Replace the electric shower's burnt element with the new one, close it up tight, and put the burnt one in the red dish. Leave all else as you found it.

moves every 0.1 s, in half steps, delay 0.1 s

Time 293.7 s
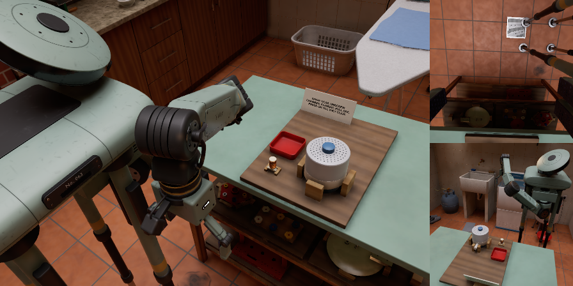C541 R476631340500600500418500557120e494612418

hold
R509502509500504500500
R520506523500508500460
R538510544500512500460e512510548
R555514561500512500460e513510569
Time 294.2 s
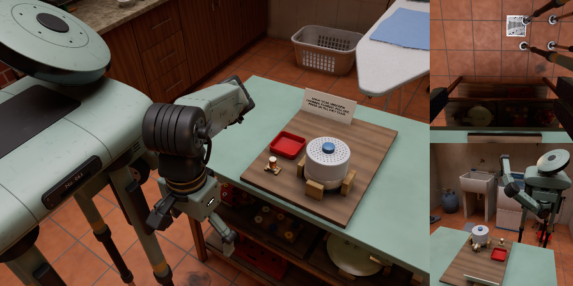C541 R481632345500600500421500561111e496614423

R564518572500512500460e512514580
R568520579500512500460e508518582
R569518581500514500460e504518582
R571518582502514501466e498516580
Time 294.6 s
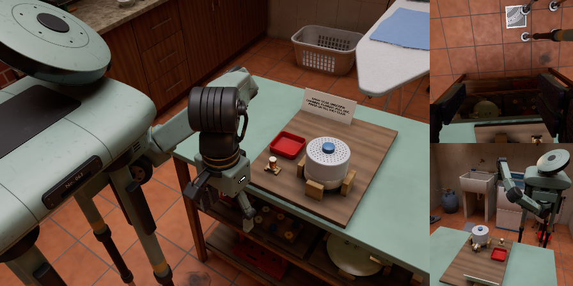C541 R493635358500600499426501567080e498616436

R572518580502512501500e494516575
R573520581502512501500e490518573
R572520583501512498500e488516570
R570520580501512498500e486516564
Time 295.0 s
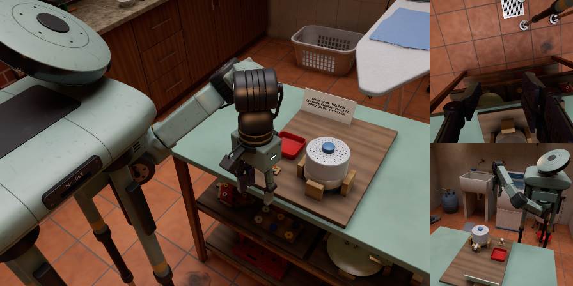C541 R509639375499600500433500574050e497620452

R571520582501512498500e484516559
R573518581500514500500e485516553
R572518583500514500500e485514548
R573520581501512498500e486514542
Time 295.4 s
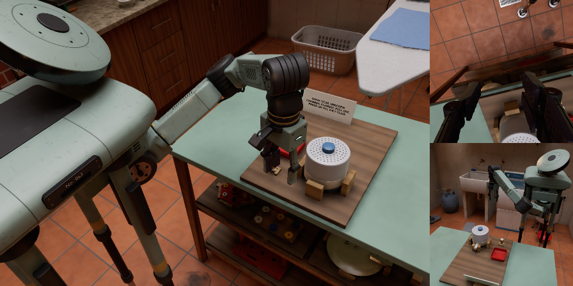C541 R524643392499600499440500580050e495624465

R573520581501512498500e487514536
R573520581503512499500e487514531
R571520582503514499500e492514525
R570520580501514498500e492510521
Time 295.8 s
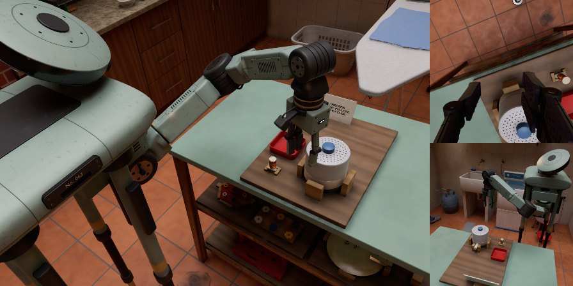C541 R541648411500600500449500586050e492628474

R572520580500512500500e486496515
R573520581501512498500e491496509
R567516576501512498500
R562516569501514498500
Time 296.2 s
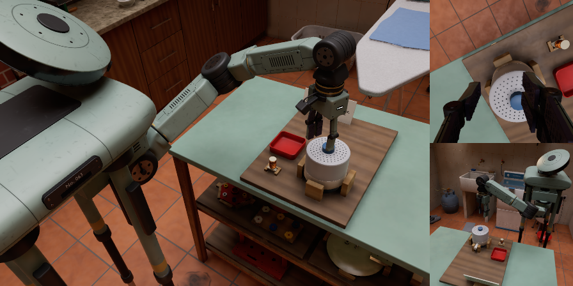C541 R555652426499600500456500590050e490628476

R552514557501514498500
R538510539501512498500
R521504520501508498500
R508502506
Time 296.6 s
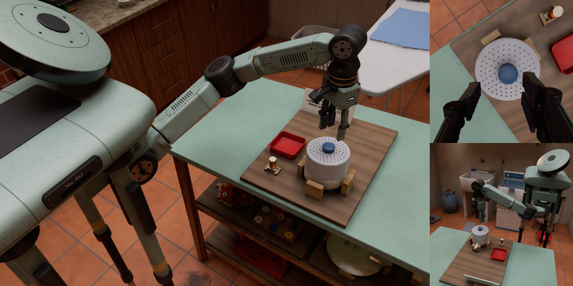C541 R564654437499600500464500593050e492630476

R502500501501502498500
hold
hold
R497512501
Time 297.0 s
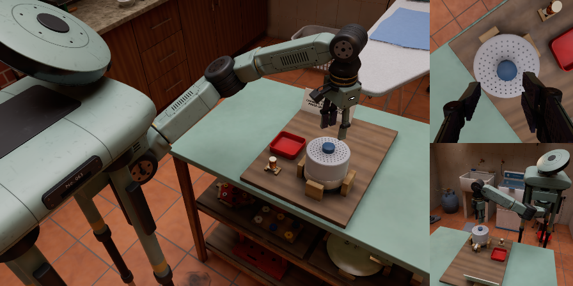C541 R565654437500600500466500594050e492631476

R494532504
R492556507
R494570508e483518534
R494566508e484510528
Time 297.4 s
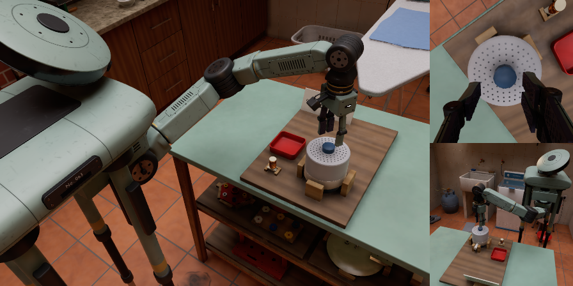C541 R564665438500600500466500594050e490635481

R496548504e491510518
R498530499e497510510
hold
hold
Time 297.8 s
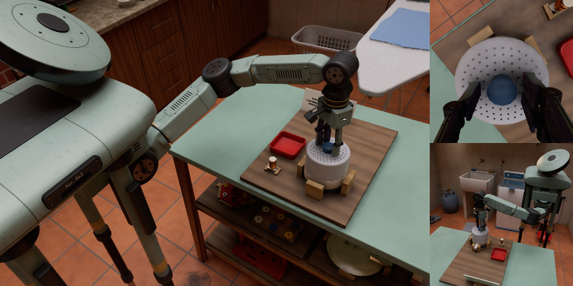C541 R563672439500600500466500594050e489636484

R500500500500500500470
hold
hold
hold
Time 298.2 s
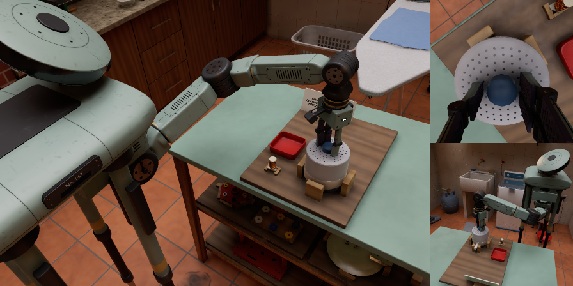C541 R563672439500600500466500594040e489636484

hold
hold
hold
hold
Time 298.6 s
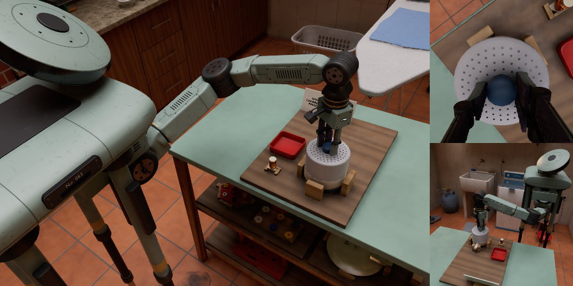C541 R563672439500600500466500594034e489636484

hold
hold
R500500500500458500500
R500500500500414500500
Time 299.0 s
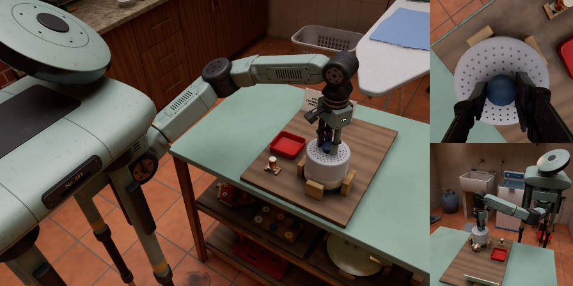C541 R563672439500600500463500593034e489636484

R500498500500394500500
R500498500500390500500
R500498500500390500500
R500498500500392500500
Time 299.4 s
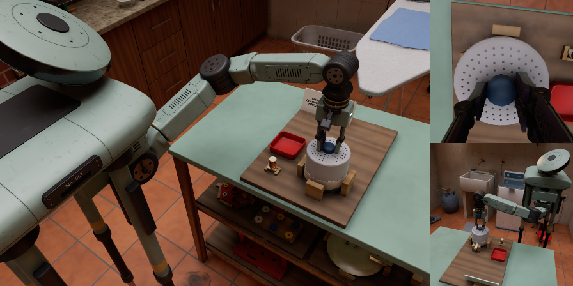C541 R563672439500600500410500543034e488633483

R500498500500394500500
R500498500500392500500
R500498500500390500500
R500498500500392500500
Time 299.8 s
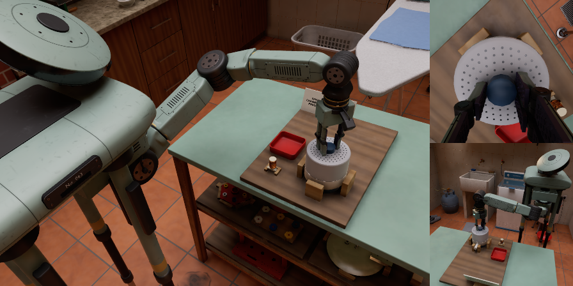C541 R563671439500600500405500467034e487629483

R500498500500394500500e498496499
R500498500500396500500
R500498500500394500500e498498499
R500498500500392500500e502506501
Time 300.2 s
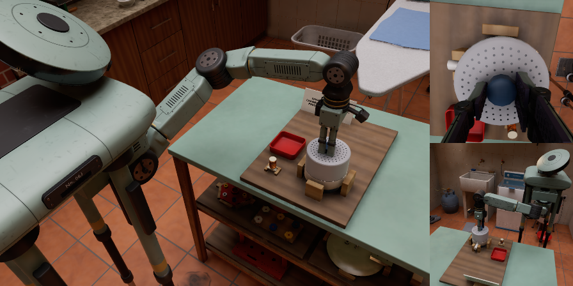C541 R563671439500600500455500411034e486627482

R500498500500392500500
R500498500500394500500e498494499
R500498500500392500500e502504501
R500498500500394500500
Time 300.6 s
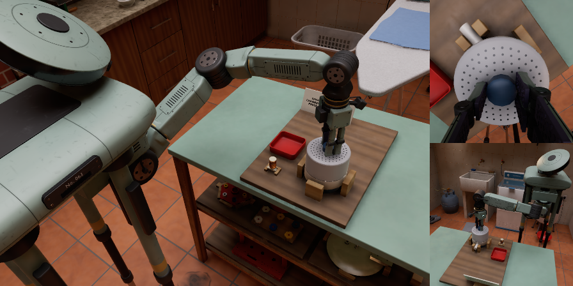C541 R563671439500600500530500405034e486626482

R500498500500394500500e500502500
R500498500500392500500e502504501
R500498500500392500500
R500498500500390500500e500498500
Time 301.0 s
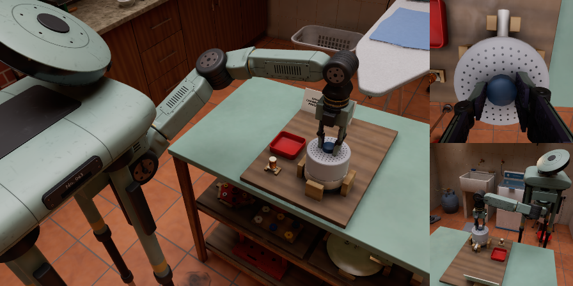C541 R563671439500600500588500453034e486627482

R500498500500392500500e501504503
R500498500500394500500
R500498500500392500500
R500498500500400500500
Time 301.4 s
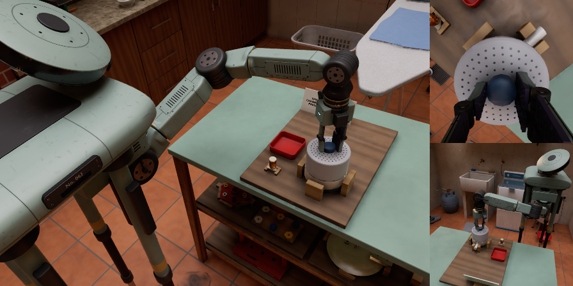C541 R563671439500600500596500527034e486627482

R500498500500434500500
hold
hold
hold
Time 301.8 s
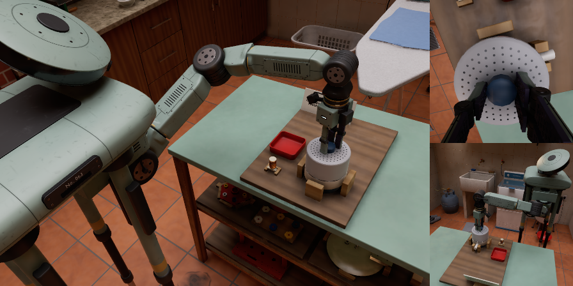C541 R563671439500600500579500562034e484623481

R500500500500500500510
hold
hold
hold
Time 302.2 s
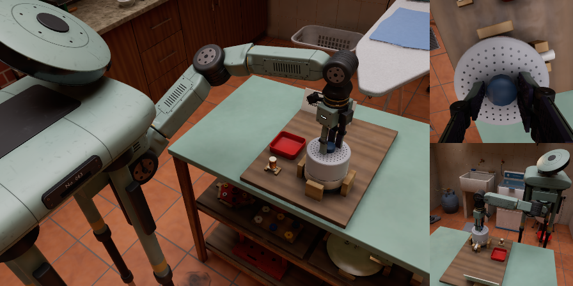C541 R563671439500600500579500562044e484623481

R500500500500524500500
R500500500500568500500
R500500500500600500500
R500500500500612500500
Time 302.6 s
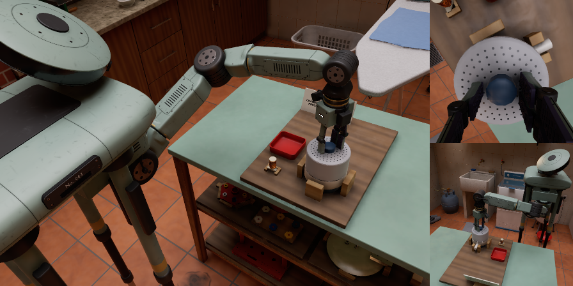C541 R563671439500600500597500526044e485626482

R500500500500614500500
R500500500500612500500
R500500500500614500500
R500500500500614500500
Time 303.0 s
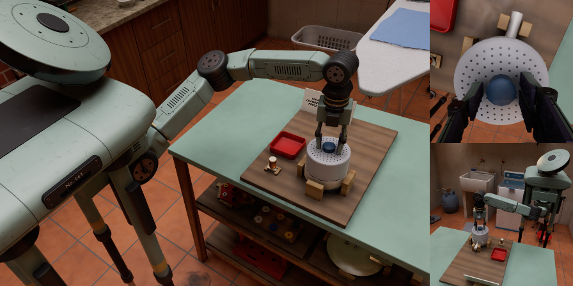C541 R563671439500600500590500456044e487629483

R500500500500614500500
R500500500500614500500e510524503
R500502500500614500500
R500500500501614498500
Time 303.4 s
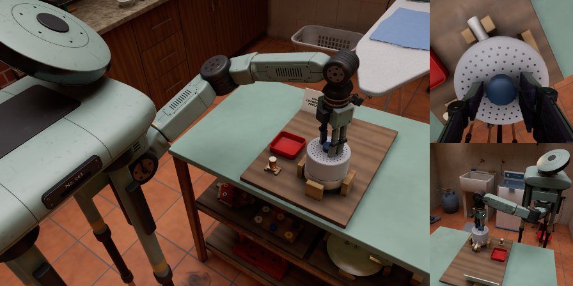C541 R563671439500600500519500402044e489635483

R500500500501610498500
R500500500500614500500
R500502500500612500500e503502499
R500500500500612500500e498494499
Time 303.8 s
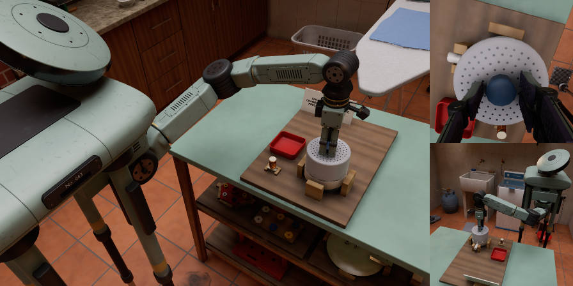C541 R563671439500600500451500413044e490637484

R500498500500614500500
R500500500500614500500
R500502500500612500500e497496501
R500500500500612500500
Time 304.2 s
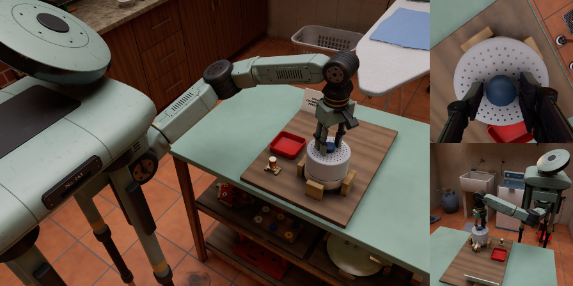C541 R563671439500600500401500486044e490637484

R500498500500612500500
R500500500500612500500
R500500500500612500500e496492500
R500500500500610500500e494484499
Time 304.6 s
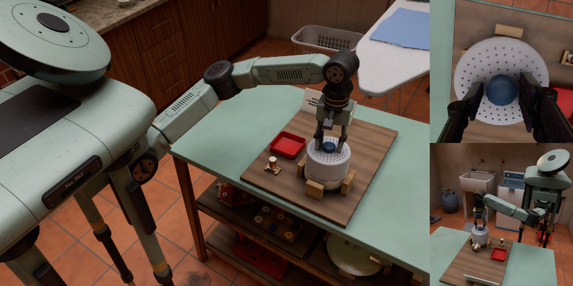C541 R563671439500600500422500563044e490637483

R500500500500612500500
R500500500500612500500
R500500500500612500500
R500500500500612500500
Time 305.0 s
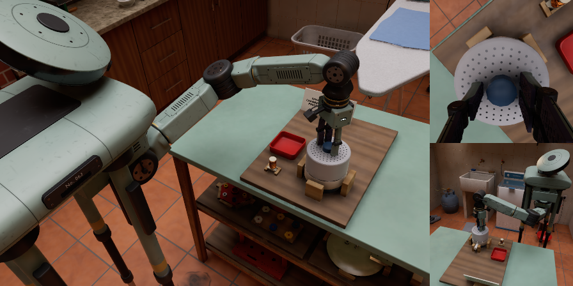C541 R563671439500600500481500598044e490637483

R500500500500590500500
R500500500500546500500
R500500500
hold
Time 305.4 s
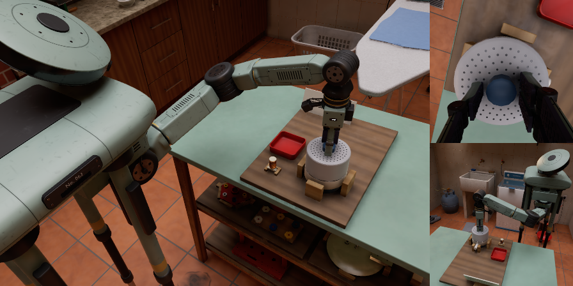C541 R563671439500600500531500595044e491640484

R500500500500500500476
R500500500
hold
hold
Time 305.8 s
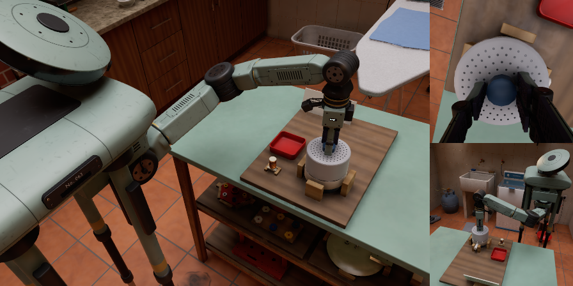C541 R563671439500600500532500595035e491640484

hold
hold
hold
hold
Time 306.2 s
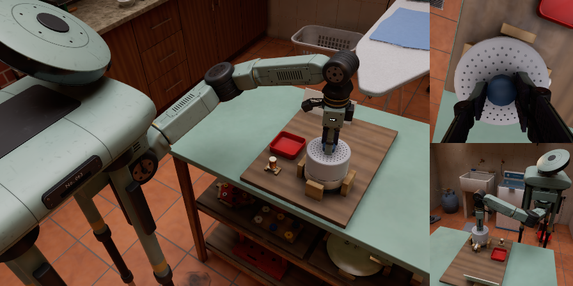C541 R563671439500600500532500595034e491640484

R500500500500474500500
R500500500500432500500
R500500500500400500500
R500500500500386500500
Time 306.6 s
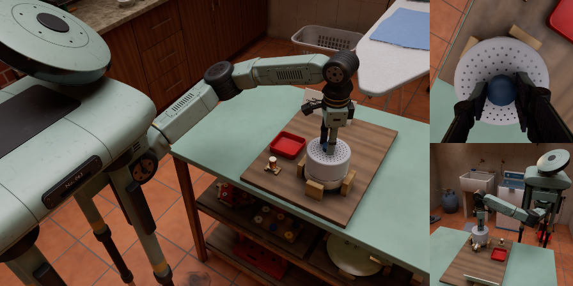C541 R563671439500600500490500600034e490638484

R500500500500386500500
R500500500500386500500
R500500500500384500500
R500500500500386500500
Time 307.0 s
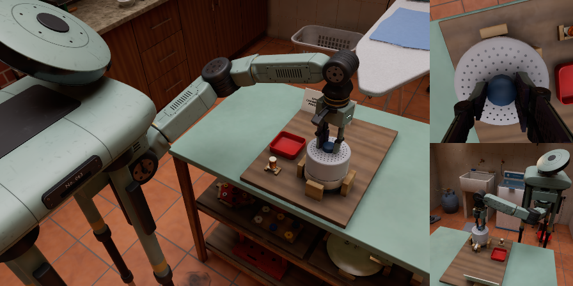C541 R563671439500600500421500561034e489635483

R500500500500386500500
R500500500500388500500
R500500500500386500500
R500500500500386500500
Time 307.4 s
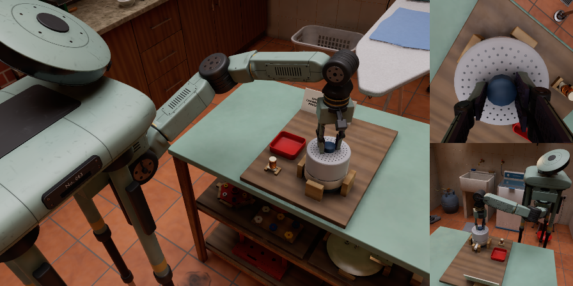C541 R563671439500600500402500483034e487630483

R500500500500386500500
R500500500500386500500
R500500500500388500500e496488496
R500500500500388500500e500500500
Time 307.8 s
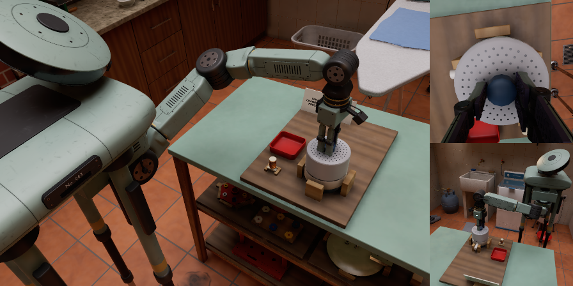C541 R563671439500600500446500416034e486627482

R500500500500386500500
R500500500500388500500e502502501
R500500500500384500500e502504501
R500500500500388500500
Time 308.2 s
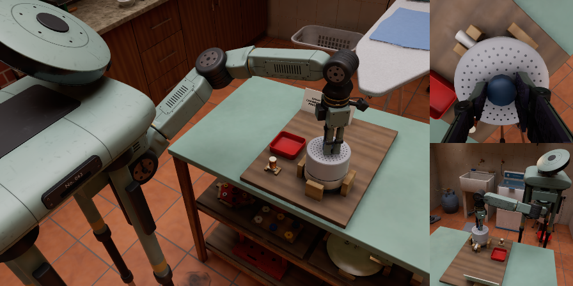C541 R563670439500600500525500403034e486627482

R500500500500388500500e498498499
R500500500500386500500e500502500
R500500500500388500500e502504501
R500500500500386500500e501504503
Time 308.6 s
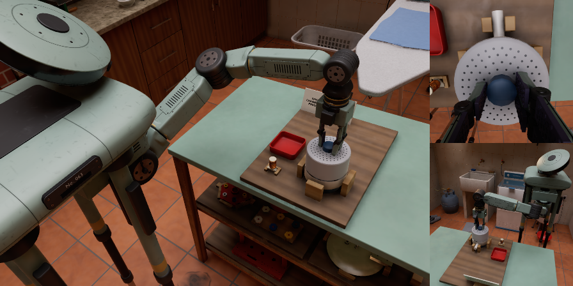C541 R563670439500600500587500451034e486627482

R500500500500384500500
R500500500500386500500e498496499
R500500500500386500500e502504501
R500500500500388500500
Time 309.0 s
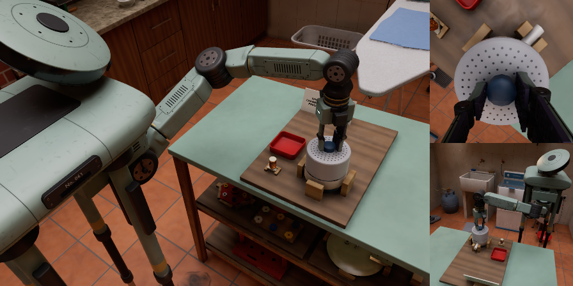C541 R563670439500600500595500532034e486626482

R500500500500410500500
R500500500500454500500
hold
hold
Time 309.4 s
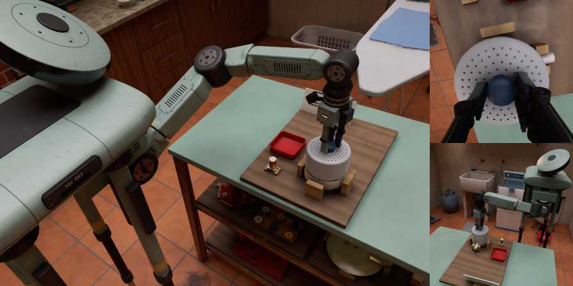C541 R563670439500600500574500567034e485625481

R500500500500500500510
hold
hold
hold
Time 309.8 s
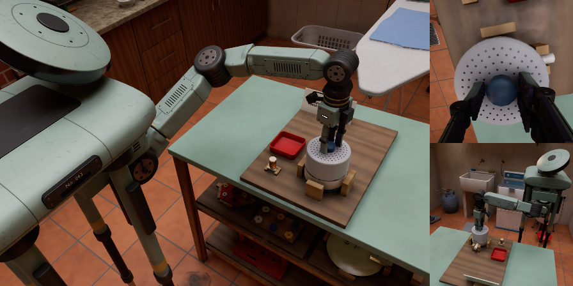C541 R563670439500600500574500567044e485625481

R500500500500508500500
R500500500500546500500
R500500500500588500500
R500500500500610500500
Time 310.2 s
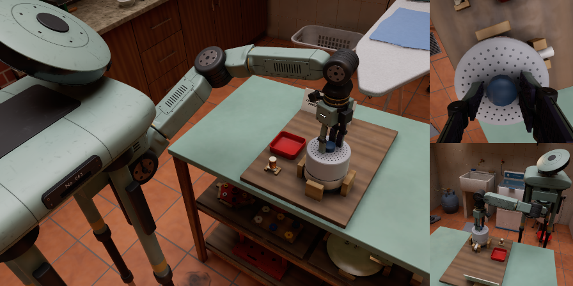C541 R563670439500600500587500549044e485625481

R500500500500614500500
R501500498500612500500
R500500500500614500500
R500502500500614500500
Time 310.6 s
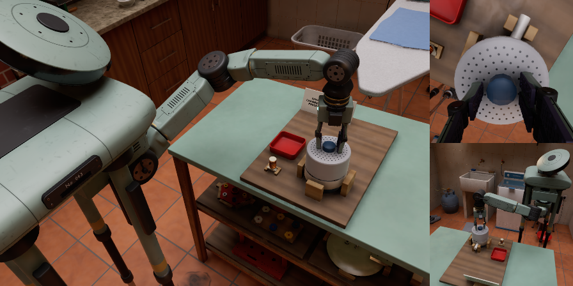C541 R563670439500600500596500471044e487630482

R500500500500616500500e509526504
R500500500500614500500
R500500500500612500500
R500500500500614500500
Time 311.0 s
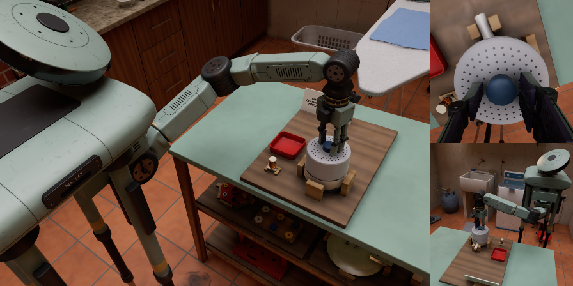C541 R563670439500600500543500410044e489634483

R500500500500616500500
R500500500500614500500e500504500
R500500500500614500500e498494499
R500500500500614500500
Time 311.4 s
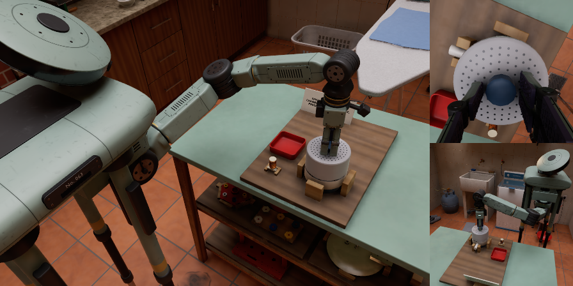C541 R563670439500600500454500411044e490636483

R500500500498614499500
R500502500498612499500e499500502
R502500501500614500500e496490498
R500498500500614500500
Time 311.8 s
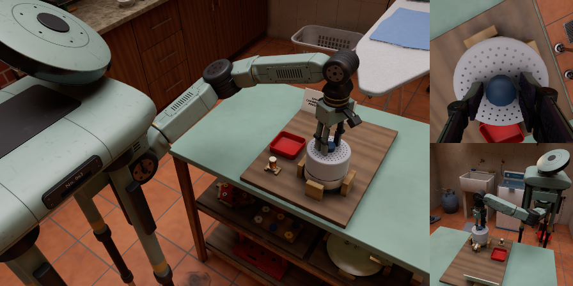C541 R563670439500600500407500464044e490637483

R500500500500614500500
R500502500500614500500e500500500
R500500500500614500500e496490500
R500498500500614500500
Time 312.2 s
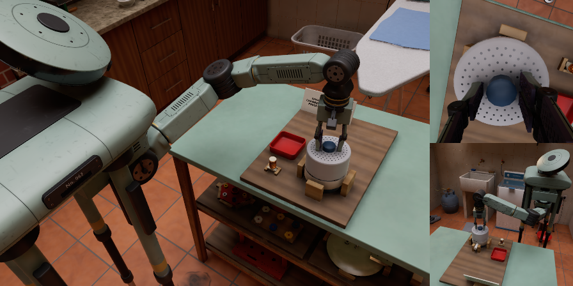C541 R563670439500600500410500544044e490637483

R500500500500616500500
R500502500500614500500e500502500
R500500500500614500500e496490498
R500498500500614500500
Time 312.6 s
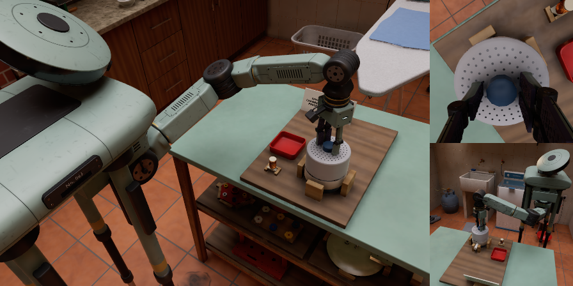C541 R563670439500600500481500598044e490636483

R500500500500608500500
R500502500500568500500
R500500500500528500500
hold
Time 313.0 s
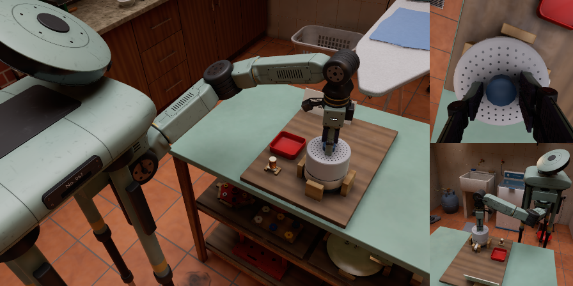C541 R563670439500600500532500595044e490638483

R500500500500500500476
hold
hold
hold
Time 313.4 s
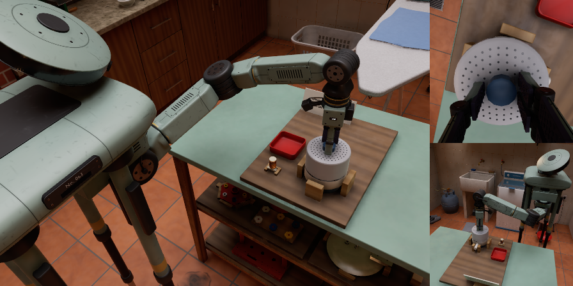C541 R563670439500600500532500595035e490638483

hold
hold
hold
hold
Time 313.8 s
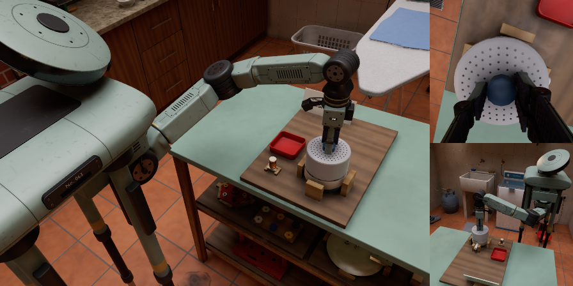C541 R563670439500600500532500595034e490638483

R500500500500492500500
R500500500500454500500
R500500500500412500500
R500500500500390500500
